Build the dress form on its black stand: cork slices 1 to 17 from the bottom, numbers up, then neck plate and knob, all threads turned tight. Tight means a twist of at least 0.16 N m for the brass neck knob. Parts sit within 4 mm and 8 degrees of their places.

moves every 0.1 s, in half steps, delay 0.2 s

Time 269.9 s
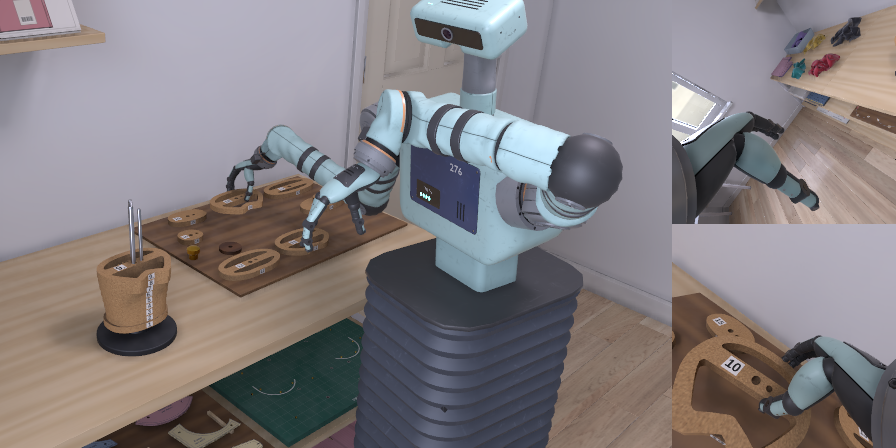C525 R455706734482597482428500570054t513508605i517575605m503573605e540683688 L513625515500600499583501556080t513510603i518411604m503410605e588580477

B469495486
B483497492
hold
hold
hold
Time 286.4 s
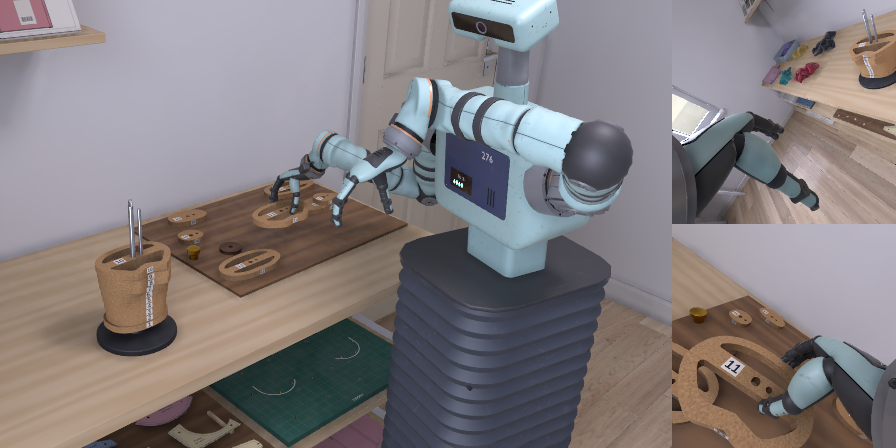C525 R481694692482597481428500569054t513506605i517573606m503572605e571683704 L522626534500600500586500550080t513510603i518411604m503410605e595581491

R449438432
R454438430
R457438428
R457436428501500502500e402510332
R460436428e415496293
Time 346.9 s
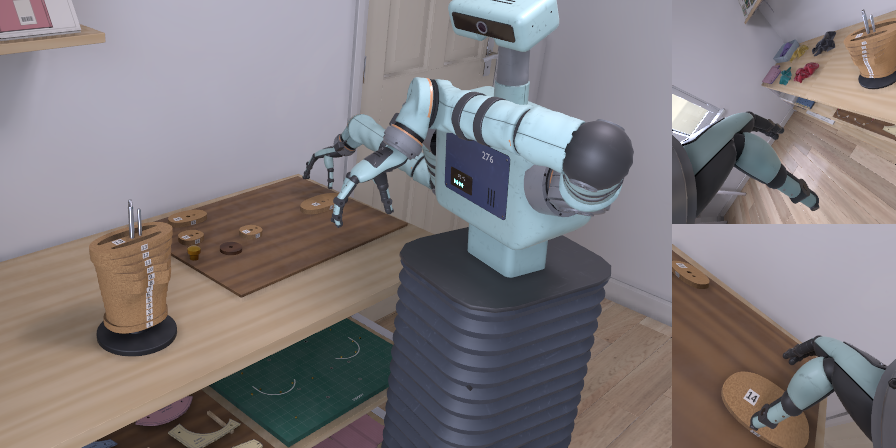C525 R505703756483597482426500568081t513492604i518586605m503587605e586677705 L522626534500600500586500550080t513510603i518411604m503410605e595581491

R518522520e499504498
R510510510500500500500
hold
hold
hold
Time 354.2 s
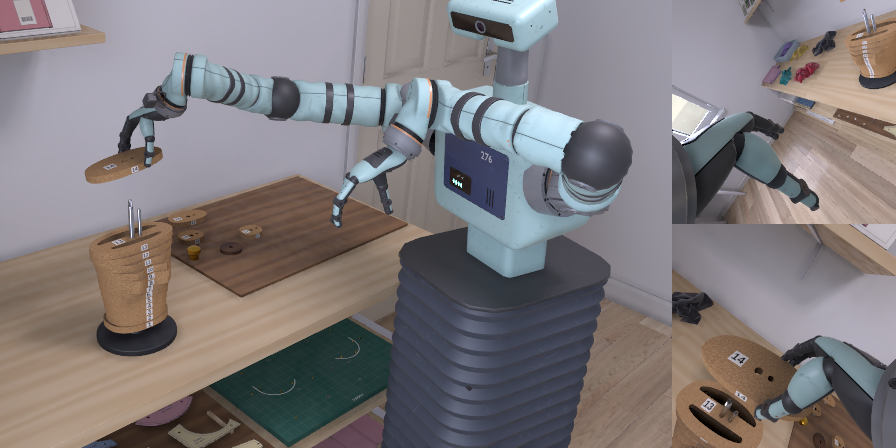C525 R416632597483597482426499568065t513500605i518579606m503577605e481614647 L522626533500600500586500550080t513510603i518411604m503410605e595581491

hold
hold
hold
R504498500
R506500499
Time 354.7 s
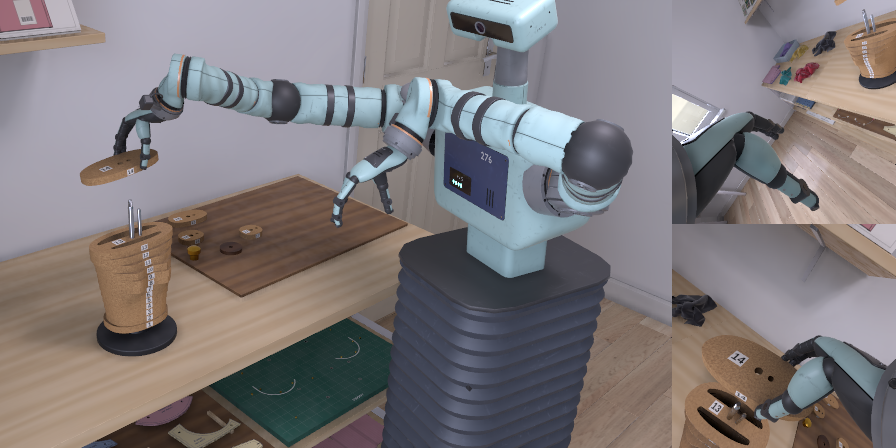C525 R415632595482597481426499567065t513500605i518579606m503577605e482615645 L522626533500600500586500550080t513510603i518411604m503410605e595581491

R505498502
hold
hold
hold
hold
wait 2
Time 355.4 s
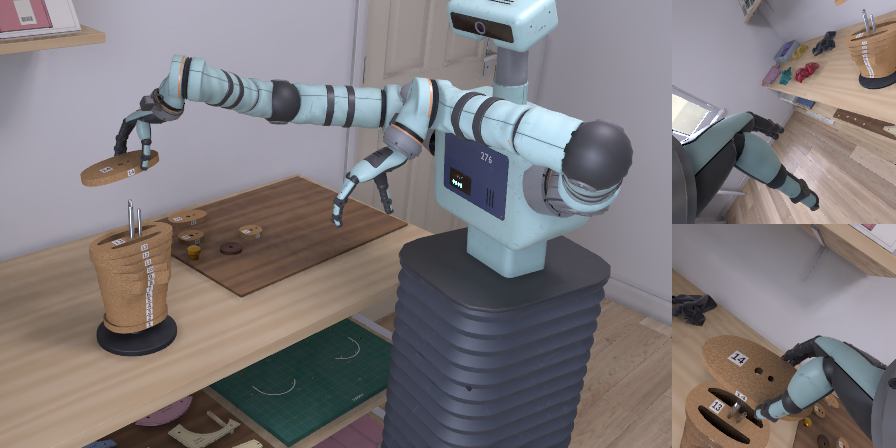C525 R415632595482597481426499567065t513500605i518579606m503577605e482615646 L522626533500600500586500550080t513510603i518411604m503410605e595581491

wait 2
R504496503
hold
R504496503
hold
R504496503
R505500502
R512516498494500506500
R521534493491498512500
R524544494491498512500
R520546496491498509500
R512536498
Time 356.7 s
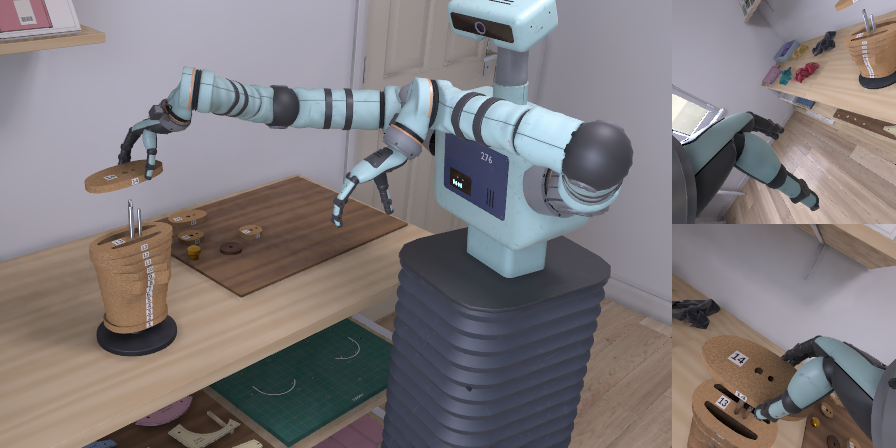C525 R418637594477595477425498566065t513500605i518579606m503577605e481619650 L522626533500600500586500550080t513510603i518411604m503410605e595581491

R506526499
R503518498t499519500
R503514501
R504512503
R504510503
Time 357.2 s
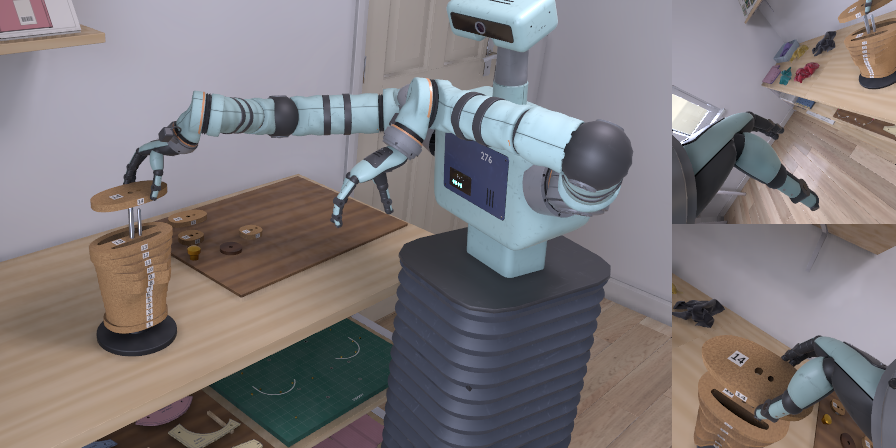C525 R419646593474593474425498566065t513501605i518579606m503577605e481625654 L522626533500600500586500550080t513510603i518411604m503410605e595581491

R504508503
R504506503
R503504501
R502502499
R501504502
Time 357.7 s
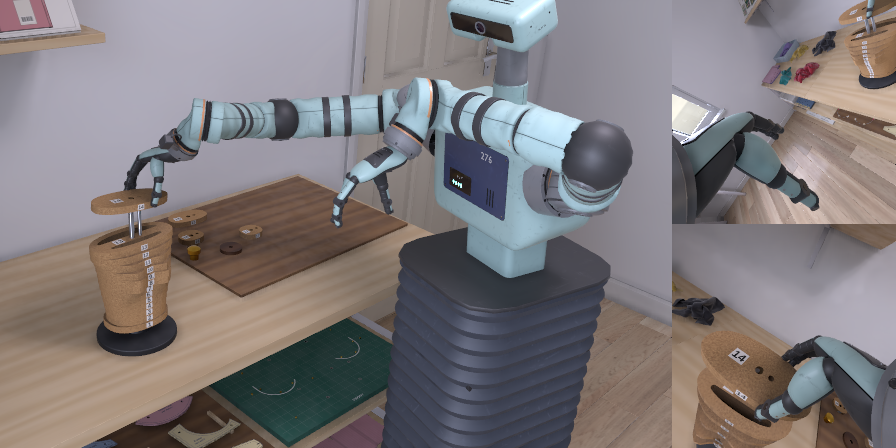C525 R420650593474593474425498566065t513501605i518579606m504577606e481627654 L522626533500600500586500550080t513510603i518411604m503410605e595581491

R501504502
R503502501
Rt501519500m500491500
hold
hold
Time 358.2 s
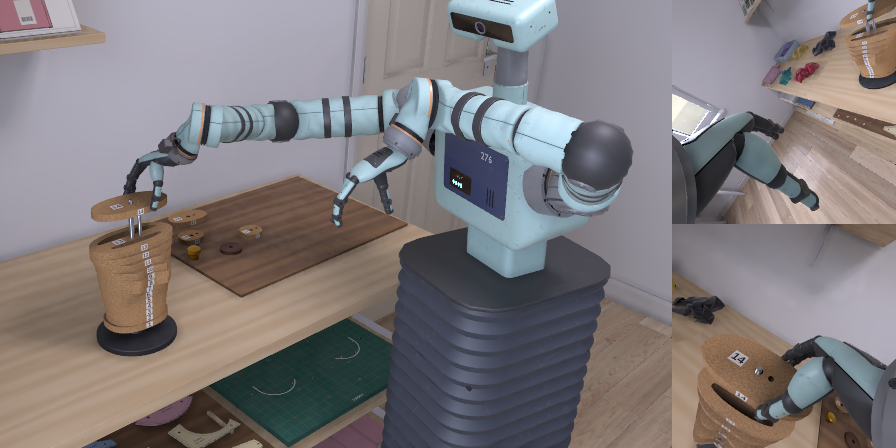C525 R419651593474593474425498566065t512501605i518579606m504577606e481628654 L522626533500600500586500550080t513510603i518411604m503410605e595581491

R503504501501502497500
R503514501504502495500
R503528501
R503540501
R504542503
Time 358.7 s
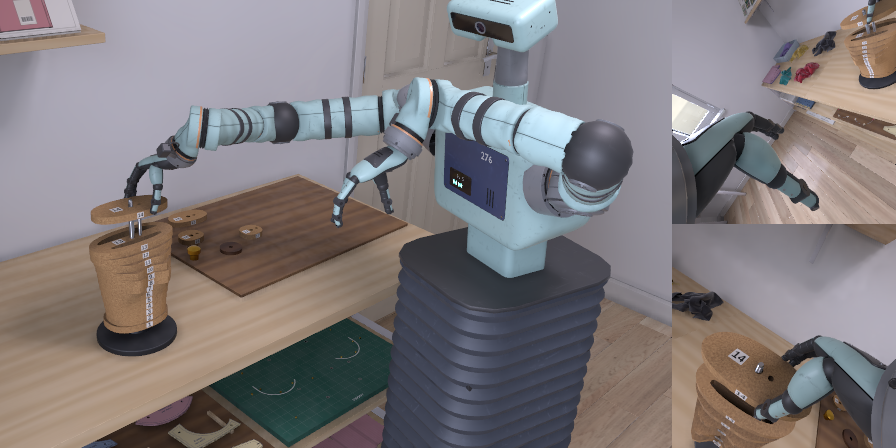C525 R419654592476594476426498567065t513500605i518579606m503577606e482628653 L522626533500600500586500550080t513510603i518411604m503410605e595581491

R504538503
R503528501
R503518501t500514500i500492500m500493499
R503508501t500505500i500497500m500498500
R504502503t500499500i500501500m500501500
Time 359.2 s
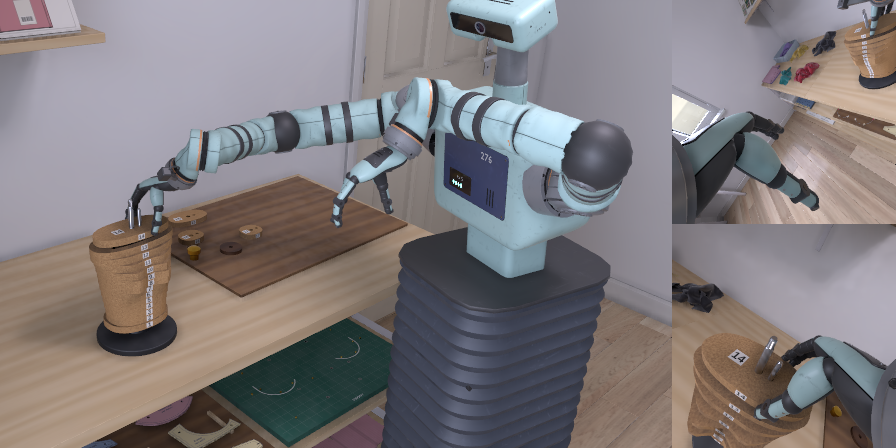C525 R419665592476594476426498567065t513500605i518579606m503577606e482634653 L522626533500600500586500550080t513510603i518411604m503410605e595581491

Ri500502500m500502500
Rt500499500m500502500
Rt500498500i500502500m500503500
Rt500497500i500503500m500504500
Ri500503500m500505500
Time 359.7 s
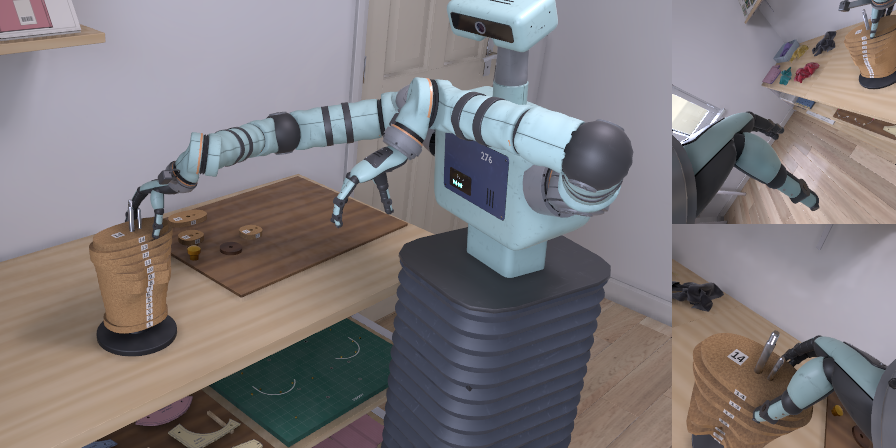C525 R420666593476594476426498567070t514498605i518581606m503579606e483635654 L522626533500600500586500550080t513510603i518411604m503410605e595581491

Rt500497500i500502500m500505500
Rt499498500
R503484501t499498500i500501500
R504468503i500502499
R513464511
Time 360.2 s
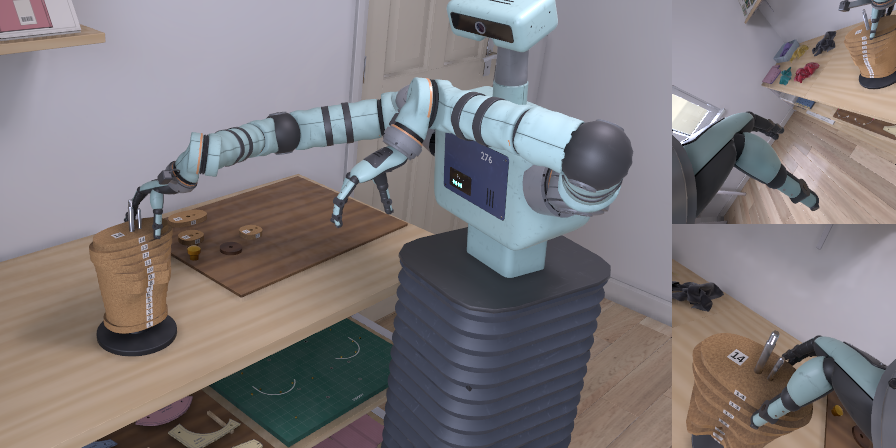C525 R420666593476594476426498567079t513493604i518584606m503586606e483635654 L522626533500600500586500550080t513510603i518411604m503410605e595581491

R525470525t500499500
R540480544
R556486563e504494573
R562490571
R563490572
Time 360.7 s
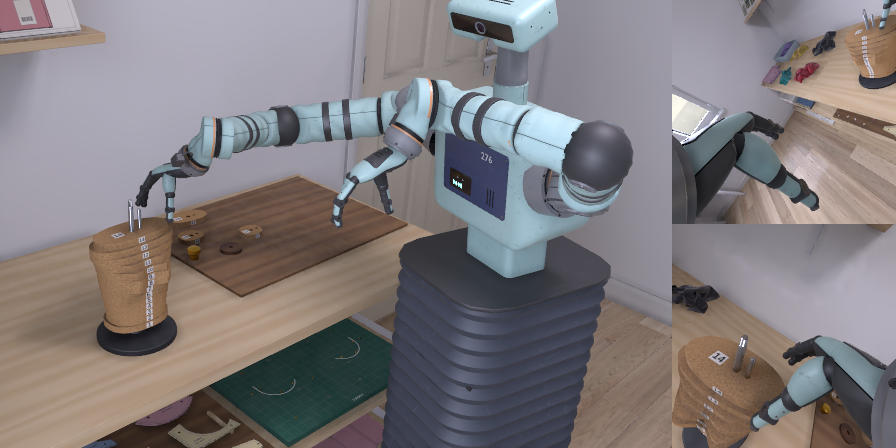C525 R426659600476594476425498567081t513492604i518586605m503586606e482633661 L522626533500600500586500550080t513510603i518411604m503410605e595581491

R557492562m500501499
R545494548
R527496528
R513496511
hold
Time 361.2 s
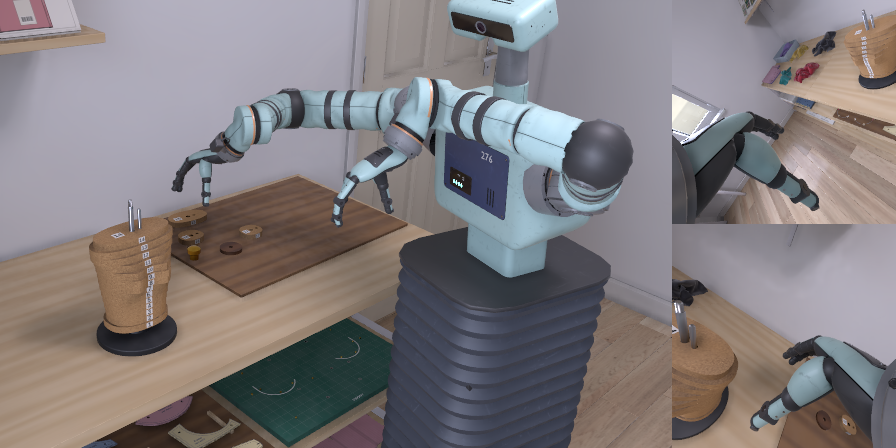C525 R440657616475594476425498567081t513492604i518586605m503586605e486629681 L522626534500600500586500550080t513510603i518411604m503410605e595581491

hold
hold
R503496501
hold
R500496500
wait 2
